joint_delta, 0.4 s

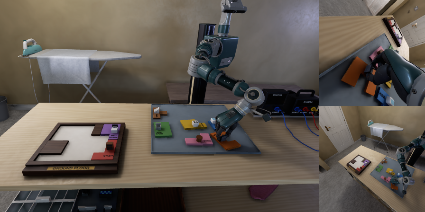R joints 80 59 -89 64 57 -102 107, 517 -542 34, -17 6 -98, -29 -96 0, 11, tips 15 28 124, 15 63 125, 7 44 64, -10 41 57, -22 41 51. Torso joints 618. Base. Camera 879 -1205 531, -69 56 -45, 61 79 4

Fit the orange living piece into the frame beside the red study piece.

R520508506515494479483489t502517495i503484495m500501499r499503498l500500500 B500500500
